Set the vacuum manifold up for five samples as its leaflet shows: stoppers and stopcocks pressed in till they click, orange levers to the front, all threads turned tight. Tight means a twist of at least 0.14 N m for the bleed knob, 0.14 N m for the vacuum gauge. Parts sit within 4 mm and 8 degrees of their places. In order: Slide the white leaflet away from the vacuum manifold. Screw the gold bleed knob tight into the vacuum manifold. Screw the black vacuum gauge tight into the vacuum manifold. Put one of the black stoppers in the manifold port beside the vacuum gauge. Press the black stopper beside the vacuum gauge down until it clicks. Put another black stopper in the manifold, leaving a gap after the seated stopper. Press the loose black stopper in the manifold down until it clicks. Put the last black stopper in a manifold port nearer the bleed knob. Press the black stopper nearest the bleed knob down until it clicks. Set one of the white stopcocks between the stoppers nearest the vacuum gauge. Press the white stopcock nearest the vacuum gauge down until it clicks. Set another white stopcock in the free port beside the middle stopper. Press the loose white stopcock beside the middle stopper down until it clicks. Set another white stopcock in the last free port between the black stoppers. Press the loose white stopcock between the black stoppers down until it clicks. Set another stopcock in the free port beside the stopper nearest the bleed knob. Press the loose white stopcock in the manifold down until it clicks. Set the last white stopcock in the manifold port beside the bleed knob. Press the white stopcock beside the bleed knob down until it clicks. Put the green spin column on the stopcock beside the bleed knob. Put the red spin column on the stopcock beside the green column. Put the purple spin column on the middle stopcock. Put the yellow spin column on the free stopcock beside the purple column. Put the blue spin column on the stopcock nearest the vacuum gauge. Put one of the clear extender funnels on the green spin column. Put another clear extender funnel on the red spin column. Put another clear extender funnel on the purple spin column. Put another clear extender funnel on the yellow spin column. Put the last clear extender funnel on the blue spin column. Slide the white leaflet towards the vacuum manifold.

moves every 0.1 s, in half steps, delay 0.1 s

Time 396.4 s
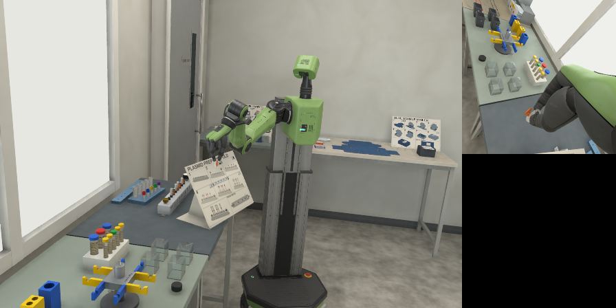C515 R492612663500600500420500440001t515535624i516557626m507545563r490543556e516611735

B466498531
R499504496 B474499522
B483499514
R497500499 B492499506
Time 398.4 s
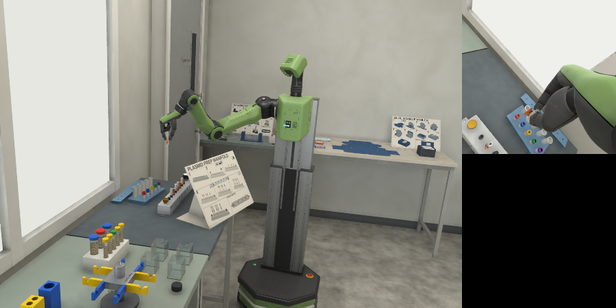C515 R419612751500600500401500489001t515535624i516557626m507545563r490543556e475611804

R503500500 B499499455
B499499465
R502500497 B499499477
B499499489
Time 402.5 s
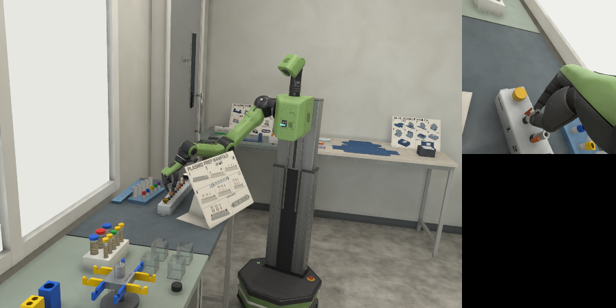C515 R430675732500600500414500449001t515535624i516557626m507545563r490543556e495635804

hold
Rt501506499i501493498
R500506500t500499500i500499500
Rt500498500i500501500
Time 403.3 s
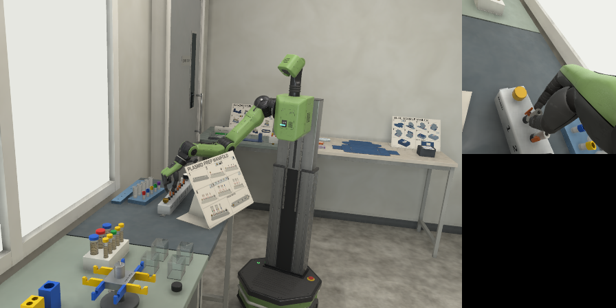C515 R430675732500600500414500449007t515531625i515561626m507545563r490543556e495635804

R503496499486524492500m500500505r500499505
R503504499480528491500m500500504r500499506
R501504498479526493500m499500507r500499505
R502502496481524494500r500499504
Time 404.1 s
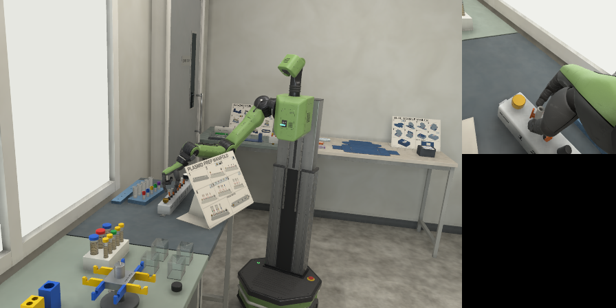C515 R431676731506597477403500476014t515526625i515568626m507543574r490540565e496639808

R514510496500496500500
R516500495
R515498497
R514500499500498500500
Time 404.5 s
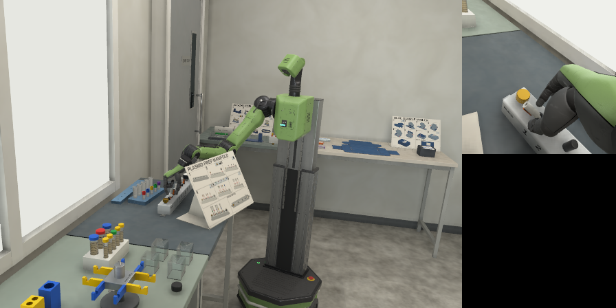C515 R433678731506597477403500475014t515526625i515568626m507543574r490540566e498640808

R514498499
R508486498500498500500
R495474493
R458480484500502500500
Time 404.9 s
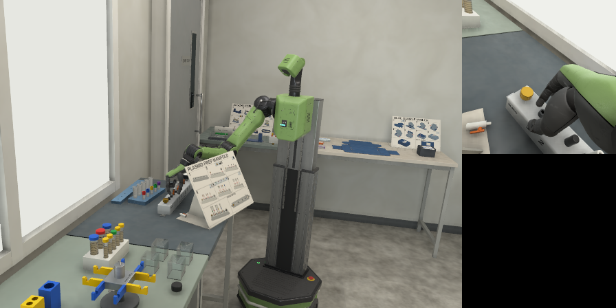C515 R435676730506597477404500473014t515526625i515568626m507543574r490540566e498640808

R426494478500504500500
R438510484
R474524497
R501522507
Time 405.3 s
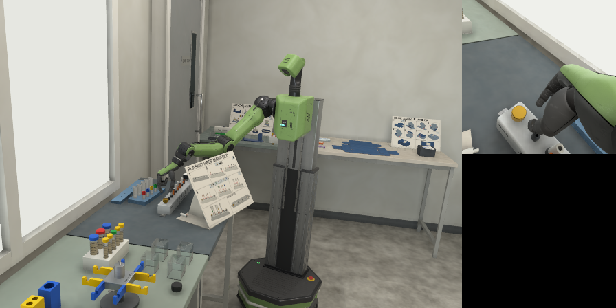C515 R424676727506597478403500475014t515526625i515568626m507543574r490540566e493631801

R510508510
R513502509
R510500507500502500500
R507502504
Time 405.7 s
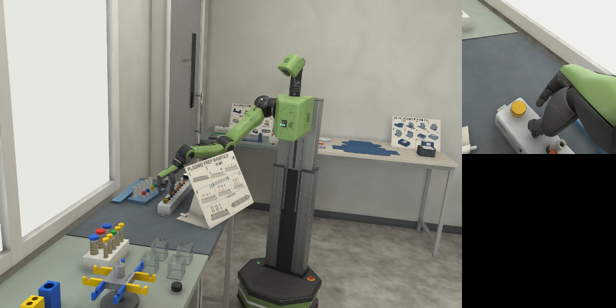C515 R426678728506597477403500475014t515526625i515568626m507543574r490540566e494634804

R502498501
R502488496
R499476493
R498476495505494503500
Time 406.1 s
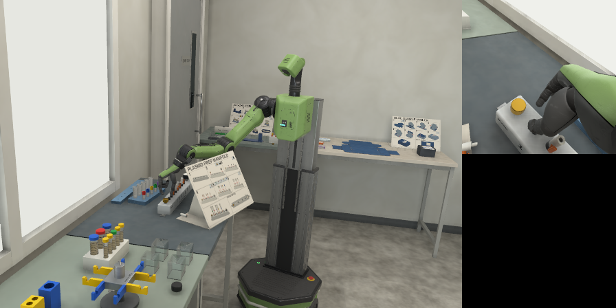C515 R426676728506597477403500476014t515526625i515568626m507543574r490540566e494634803

R497482496511486504500
R498488499516482504500
R500492500516480504500
R499494502515480506500
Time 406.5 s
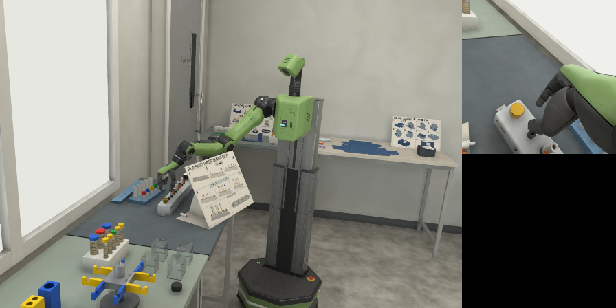C515 R426673728505599486406500466014t515526625i515568626m507543574r490540566e493631801

R497498505514480508500
R494500506514480508500
R493502508514482508500
R497502505509488505500
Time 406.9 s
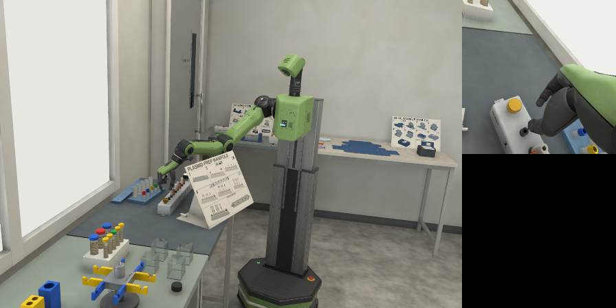C515 R425673730501600497412500452014t515526625i515568626m507543574r490540566e492629800

hold
hold
R500500500500500500500
R501500498
R498496483500496500500
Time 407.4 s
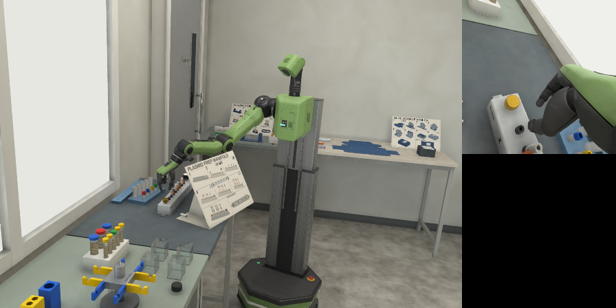C515 R425673730500600500414500449014t515526625i515568626m507543574r490540566e492629800

R497494464500490500500
R498500467500490500500
R501510482500494500500
R500522496
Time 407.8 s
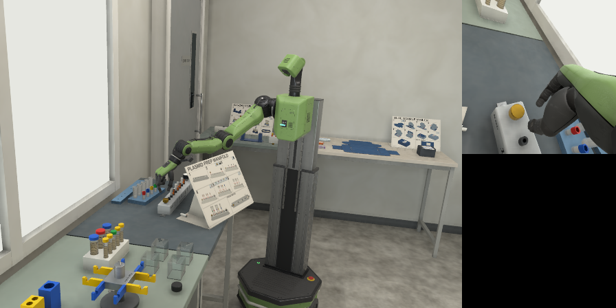C515 R424674724500600500417500444014t515526625i515568626m507543574r490540566e492623795

R499528502
R494522506
R486510508500502500500
R482502513500504500500
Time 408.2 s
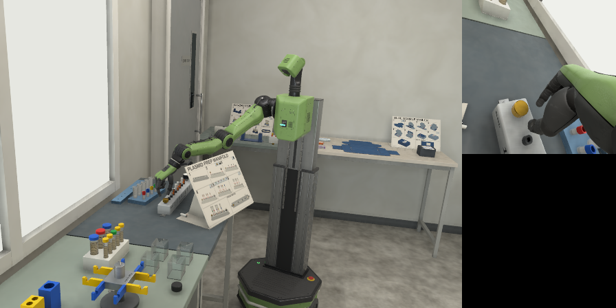C515 R423678726500600500417500444014t515526625i515568626m507543574r490540566e491621794

R481500517500506500500
R486500522500506500500
R494500524500508500500
R501500523500508500500
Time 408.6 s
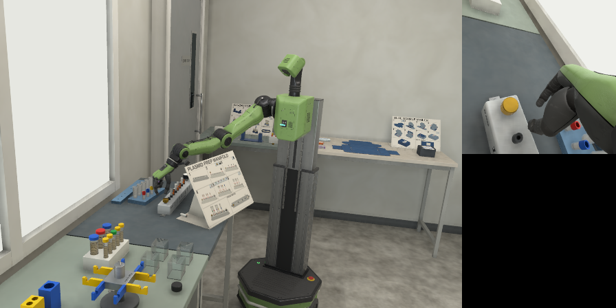C515 R420678730500600500414500448014t515526625i515568626m507543574r490540566e490623797

R508500523500506500500
R513500518500504500500
R516500513500504500500
R518498510
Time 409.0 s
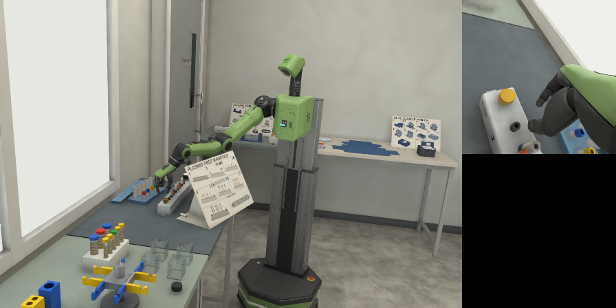C515 R422678734500600500412500452014t515526625i515568626m507543574r490540566e492630802

R519500506
R520500502500498500500
R518500496
R518500492500496500500
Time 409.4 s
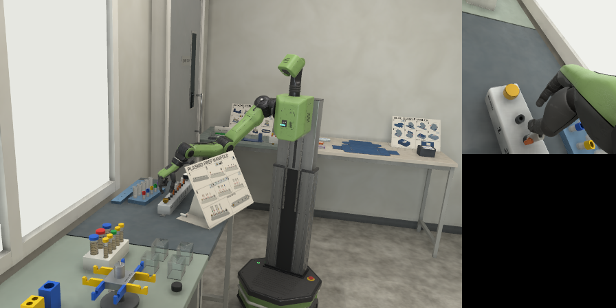C515 R426678734500600500413500451014t515526625i515568626m507543574r490540566e493634804

R517500486500494500500
R510500490
R505498496
R501488503500502500500
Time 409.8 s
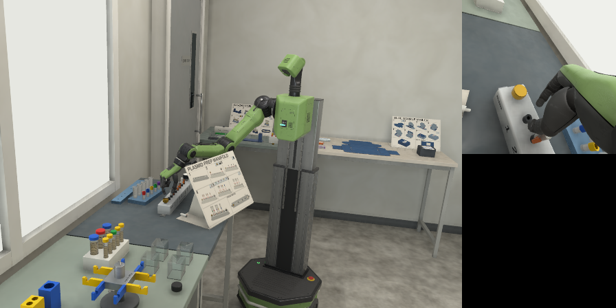C515 R428678732500600500414500449014t515526625i515568626m507543574r490540566e494634804

R501476507
R496472503500502500500
R494478494
R487488486
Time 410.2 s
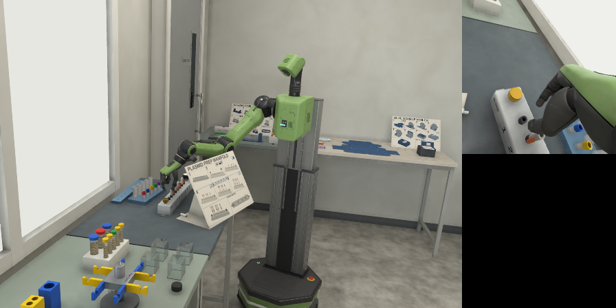C515 R428673733500600500413500450014t515526625i515568626m507543574r490540566e494633803

R482498483500498500500
R487502486
R494502494500498500500
hold
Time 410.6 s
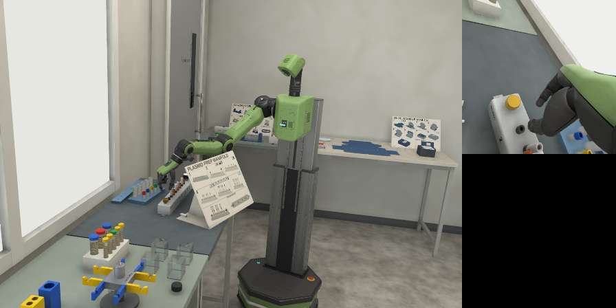C515 R425673730500600500414500449014t515526625i515568626m507543574r490540566e492629800

hold
R497498480500494500500
R495496463500490500500
R497500469500490500500
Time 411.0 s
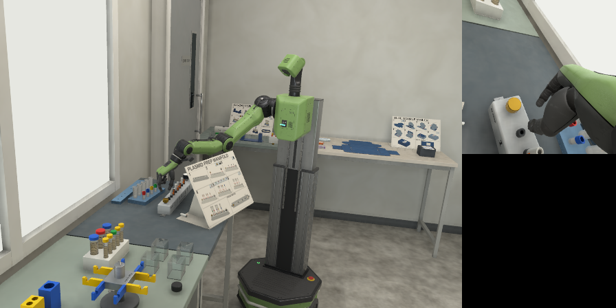C515 R424672726500600500416500446014t515526625i515568626m507543574r490540566e492625796

R499512486
R501522498500498500500
R499528502
R493522505
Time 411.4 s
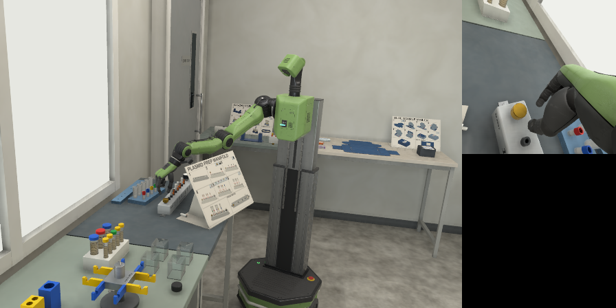C515 R424677725500600500417500444014t515526625i515568626m507543574r490540566e492622794

R485508508500502500500
R481500515500506500500
R482498520500506500500
R488500523500508500500
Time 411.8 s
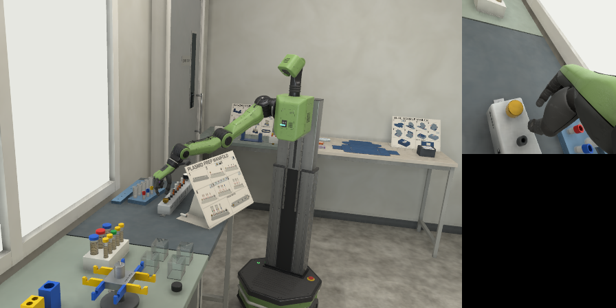C515 R420678727500600501416500446014t515526625i515568626m507543574r490540566e490620795

R494500524500508500500
R504502523500508500500
R509500521500506500500
R513500518500504500500
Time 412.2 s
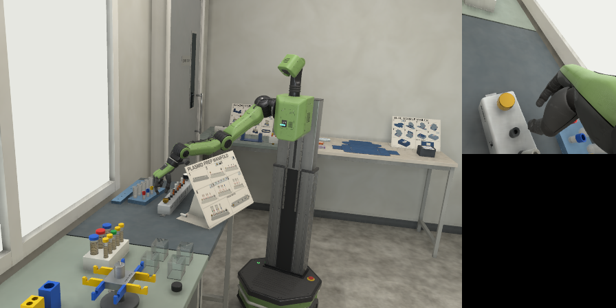C515 R421678732500600500413500451014t515526625i515568626m507543574r490540566e491627800

R516498513500504500500
R518500510
R520500504500500500500
R521500500500498500500
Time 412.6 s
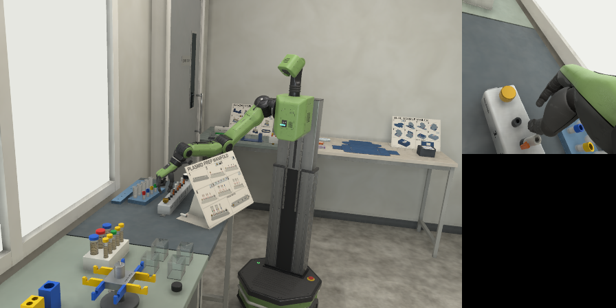C515 R424678735500600500412500452014t515526625i515568626m507543574r490540566e493632803

R519500494500496500500
R516500491500496500500
R516500488500494500500
hold
